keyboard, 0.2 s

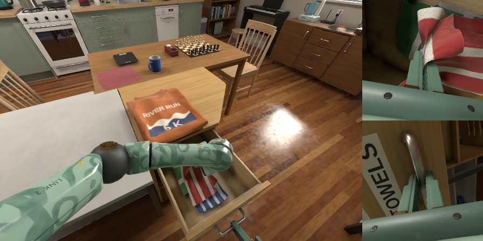R 194 651 95, -42 35 84, 17 93 -31, 12. L 67 563 309, -20 90 39, 41 44 -80, 3. Base. Head 0 46. Camera 1285, 0 72 70, 100 0 0

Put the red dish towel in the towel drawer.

R> x6 L> a4 f11 w8 k1 x3
